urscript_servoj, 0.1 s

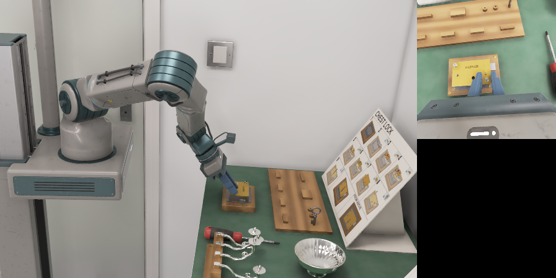R joints 51 65 56 142 -143 60 -61, 488 -9 61, 59 -7 -80, -12 -99 0, 18. Torso joints 579. Base. Camera 328 -1328 779, 6 92 -39, 100 -4 4
servoj([0.8921, 1.1272, 0.9798, 2.4815, -2.4992, 1.0529, -1.0589])
rq_move(214)
set_torso([0.579])
set_base([0.000, 0.000, 0.0000])

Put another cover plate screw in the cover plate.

rq_move(202)
